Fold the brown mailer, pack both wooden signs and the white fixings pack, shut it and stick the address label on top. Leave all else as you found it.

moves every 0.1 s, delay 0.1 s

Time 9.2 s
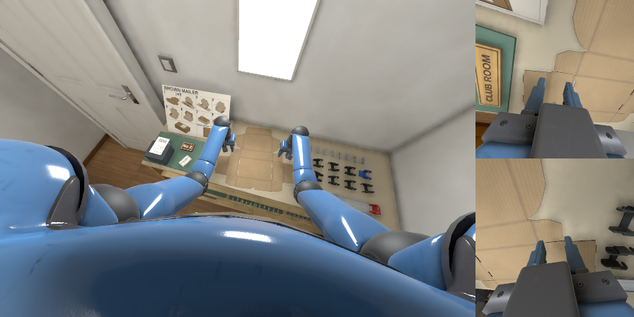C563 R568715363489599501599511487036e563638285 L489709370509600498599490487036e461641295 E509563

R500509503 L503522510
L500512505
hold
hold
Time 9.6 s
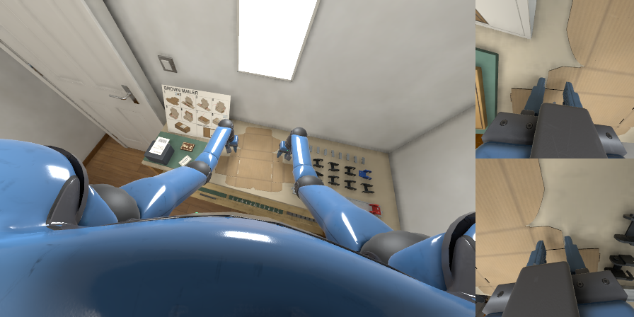C563 R569719364489599501599511487036e564636288 L492719374511599498599489487036e464636302 E509563

hold
R500508500 L501507500
R500516500 L502515501
R500517500 L502516501
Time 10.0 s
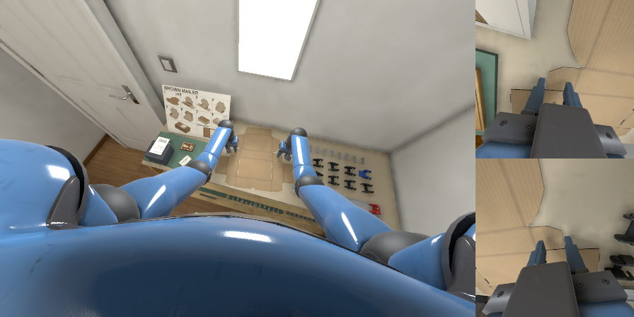C563 R569720365489599502599511487036e564636289 L492720375511599499599489487036e464636303 E509563

R499513501 L502513501
R497507500 L503507500
R495505500 L504504499
R493505500 L506504499
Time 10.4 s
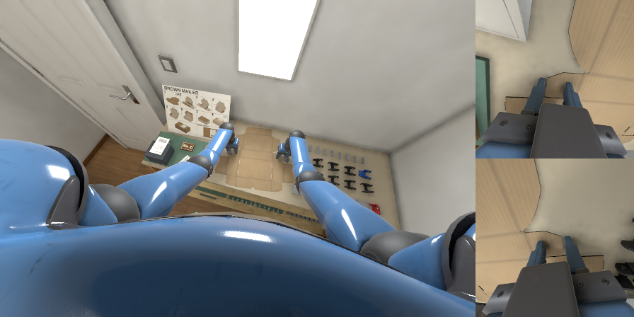C563 R569725366490599502599511487037e565634293 L493725376511599499599489487036e466633308 E509563

R492503500 L507502499
R493500500 L506499499
R495495500 L503494499
R494490500 L504489499
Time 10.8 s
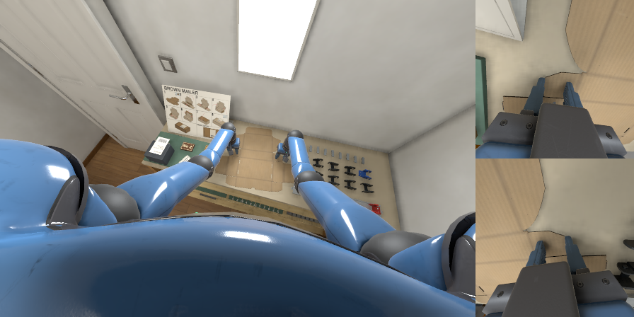C563 R567725365490600501599510487038e563634292 L494725375510600499599490487037e466633306 E509563

R493486500 L506485499
R490483500 L510483497
R486481501 L514481497
R481482501500500503500 L519481497499500496500
